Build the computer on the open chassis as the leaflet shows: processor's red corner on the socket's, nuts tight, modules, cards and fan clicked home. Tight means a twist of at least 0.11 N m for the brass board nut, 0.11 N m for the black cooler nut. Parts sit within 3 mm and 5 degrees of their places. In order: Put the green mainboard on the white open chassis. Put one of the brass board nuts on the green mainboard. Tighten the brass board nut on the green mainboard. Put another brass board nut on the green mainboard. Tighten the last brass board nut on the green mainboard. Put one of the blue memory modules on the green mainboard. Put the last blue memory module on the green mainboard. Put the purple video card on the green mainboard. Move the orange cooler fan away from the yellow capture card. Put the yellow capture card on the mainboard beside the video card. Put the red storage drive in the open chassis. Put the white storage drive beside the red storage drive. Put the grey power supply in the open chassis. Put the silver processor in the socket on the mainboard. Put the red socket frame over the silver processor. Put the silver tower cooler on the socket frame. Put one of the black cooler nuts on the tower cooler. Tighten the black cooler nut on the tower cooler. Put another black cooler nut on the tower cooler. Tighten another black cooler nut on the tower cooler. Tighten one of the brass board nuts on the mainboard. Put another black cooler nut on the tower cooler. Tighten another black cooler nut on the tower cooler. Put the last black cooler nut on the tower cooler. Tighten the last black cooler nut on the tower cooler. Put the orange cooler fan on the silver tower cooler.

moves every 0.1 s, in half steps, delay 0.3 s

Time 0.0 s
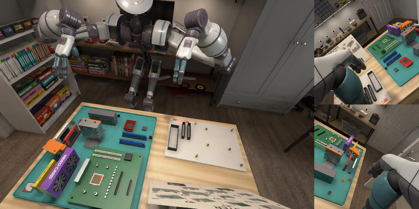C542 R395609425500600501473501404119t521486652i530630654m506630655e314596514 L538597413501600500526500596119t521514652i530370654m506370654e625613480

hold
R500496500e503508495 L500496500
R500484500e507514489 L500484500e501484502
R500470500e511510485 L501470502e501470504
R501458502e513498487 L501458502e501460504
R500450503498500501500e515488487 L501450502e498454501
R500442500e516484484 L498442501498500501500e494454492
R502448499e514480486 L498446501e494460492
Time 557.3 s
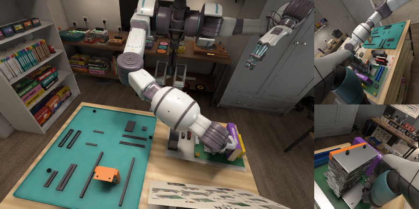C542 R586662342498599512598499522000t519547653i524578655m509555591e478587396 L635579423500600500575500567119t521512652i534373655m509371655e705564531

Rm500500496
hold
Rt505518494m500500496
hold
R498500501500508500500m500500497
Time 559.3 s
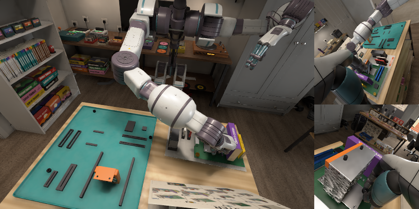C542 R586662342500599512600500505000t517547653i524577655m509556579e472586396 L635579423500600500575500567119t521512652i534373655m509371655e705564531

R496500508502530499500
R498500510502528499500
R499500511502518499500
Rt513513496
hold
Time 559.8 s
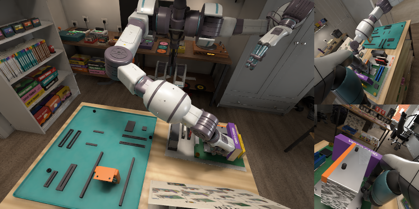C542 R585662341503599511597500476000t516551652i524576655m509556579e464579396 L635579422500600500575500567119t521512652i534373655m509371655e705564531

hold
R500498503500500500500
hold
hold
hold
Rt512511496i502486495
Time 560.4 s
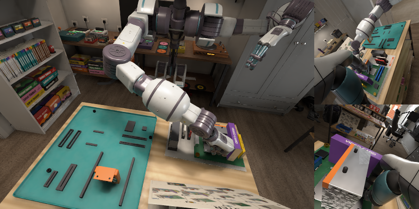C542 R585662341504599511596499473000t516552652i524576655m509556579e463579396 L635579422500600500575500567119t521512652i534373655m509371655e705564531

Rt505505498i500494498
Rt499500500i500501500
R501498507t499499500
Rt500499500
Rt502499500i501500500
Rt503497501i500501500
Rt504492501i499505500m500499502
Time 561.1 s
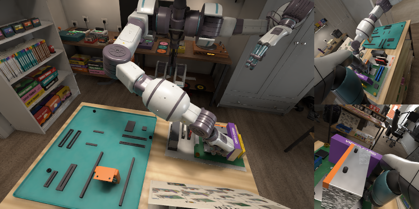C542 R585662341504599511596499473000t515551652i524578655m509556579e463579396 L634579423500600500575500567119t521512652i534373655m509371655e705564531

Rt506481501i498510499m500499507
Rt509478501i499508499m500498509
Rt510479501i499504500m500499509
Rt512484501i500499500m499500507
Rt513489502i500497501m499500505
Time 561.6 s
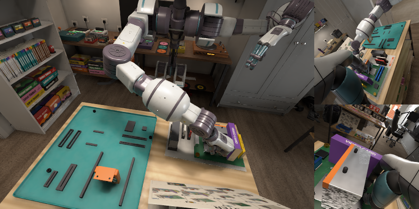C542 R585662341504599511596499473008t515542651i523585655m509555583e463579396 L634579423500600500575500567119t521512652i534373655m509371655e705564531

Rt514492502i500497500
Rt515493502i500497500
Rt516495502
Rt516496502
Rt517497502i500499500m500501501
Rt518497502
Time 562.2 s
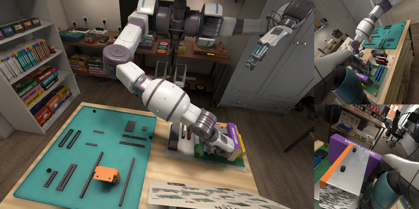C542 R585662340504599510597499474020t517529652i523584655m508554592e463579396 L635579422500600500575500567119t521512652i534373655m509371655e705564531

Rt518497502
Rt519498502
hold
Rt520498501
R504502515503500500500
R505502519503494500500t520498500
R505502519504494499500t520498500
Rt521499500
hold
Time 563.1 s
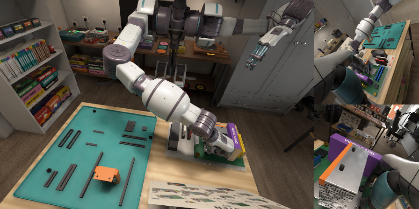C542 R585661340503599510597499476017t519532654i523583655m508555593e464579396 L634579422500600500575500567119t521512652i534373655m509371655e705564531

Rt522499500
hold
R507500518506494501500t523500499
R510500521508480501500
R511500522508472501500t523500499
R511500522510470499500t524500499
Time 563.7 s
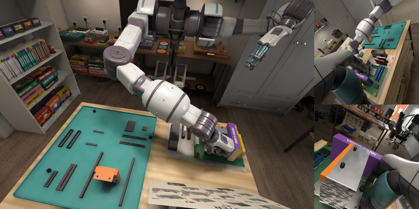C542 R584661340503599511598499479017t519532654i523583655m508555593e464580396 L634579422500600500575500567119t521512652i534373655m509371655e705564531

R510500521510470499500t524502499e543518498
R510502521510472499500e547514497
R508502519510480499500t523504499
Rt522505499
Rt522507498
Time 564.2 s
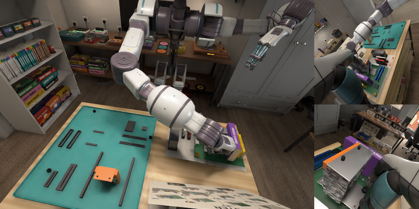C542 R586661342500599515600499505019t520530653i523583655m508555593e473586396 L634579422500600500575500567119t521512652i534373655m509371655e705564531

Rt521508498
Rt517507499
Rt505508500i501496500
Rt502508500i501495500
Rt502508499
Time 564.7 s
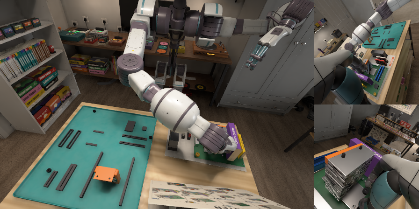C542 R586661342499598518599499516020t521528654i523583655m508555593e478588396 L634579422500600500575500567119t521512652i534373655m509371655e705564531

Rt504510499i500495500
Rt505511499i500496500
Ri500495500
Ri500499500
Rt507510500
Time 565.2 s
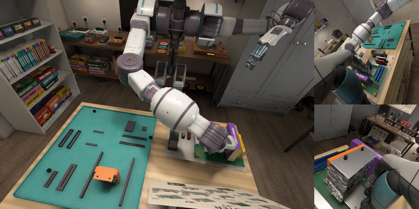C542 R586661344498598519599499515017t515529654i524578655m508555593e477588396 L634579423500600500575500567119t521512652i534373655m509371655e705564531

Ri500501500
Rt507511500
Rt507513499
Rt507514499
Rt507514499
Rt507514499
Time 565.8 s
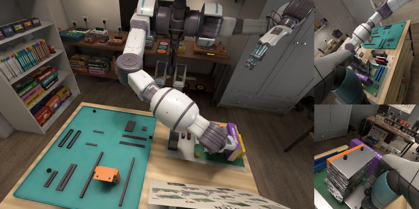C542 R586661344498598519599499515012t514533655i524577655m508555593e477588396 L634579423500600500575500567119t521512652i534373655m509371655e705564531

Rt508514499
Rt508512498i500496499
Rt508516496i501490498m500500497
Rt509522493i502484495m500499496
Rt510525492i503482494
